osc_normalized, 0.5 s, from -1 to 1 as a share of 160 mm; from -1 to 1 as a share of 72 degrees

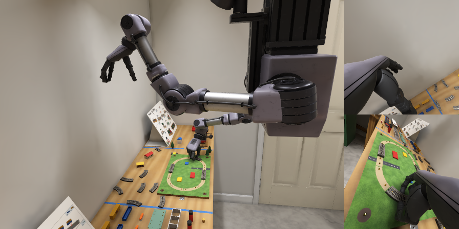R 363 -482 869, 0 1 -100, 50 86 1, 11, tips 15 27 108, 22 61 110, 5 45 64, -12 42 57, -28 39 52. L 623 -33 1485, 0 0 -100, -100 0 0, 96, tips 15 12 123, 26 -105 124, 5 -106 125, -16 -106 122, -40 -102 103. Base. Camera 240 815 1606, 19 -93 -30, -98 -18 -5

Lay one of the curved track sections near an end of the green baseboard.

[0.001, -0.001, 0.009, 0.000, 0.000, 0.000, 0.54, -0.007, -0.060, 0.003, 0.003, 0.082, 0.010, 0.000, -0.003, 0.016, -0.001, 0.002, 0.008, -0.002, 0.002, 0.009, 0.000, 0.000, 0.000, 0.000, 0.000, 0.000, -1.00, 0.000, 0.000, 0.000, 0.000, 0.000, 0.000, 0.000, 0.000, 0.000, 0.000, 0.000, 0.000, 0.000, 0.000, 0.000, 0.000, 0.000, 0.000]
